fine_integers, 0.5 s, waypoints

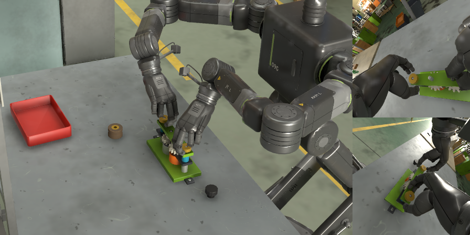R 431 -83 104, 0 0 -100, -12 99 0, 42, tips 15 18 124, 24 75 125, 6 76 126, -10 40 66, -21 39 59. L 432 69 107, 0 0 -100, -89 -45 0, 42, tips 15 -18 124, 24 -75 126, 7 -75 125, -10 -40 66, -22 -39 59. Base. Camera 1080 1219 1106, -39 -73 -57, -90 43 6
43121,-8312,10363,-1847,31359,11,4195,1492,1830,12444,2415,7498,12550,574,7552,12554,-998,4033,6572,-2105,3935,5918,43230,6949,10660,-26718,16474,30,4193,1498,-1832,12423,2352,-7504,12550,655,-7546,12538,-1010,-4032,6607,-2152,-3868,5947,0,0,0

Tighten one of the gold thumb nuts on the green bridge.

43184,-8232,10357,-1845,31364,18,805,1497,3077,12409,2378,6188,12569,660,6153,12545,-1015,4008,6531,-2071,3934,5926,43305,7038,10559,-26719,16473,39,781,1500,-3271,12427,2355,-6007,12558,656,-6048,12547,-1015,-4044,6549,-2120,-3849,5943,-6,-19,-1
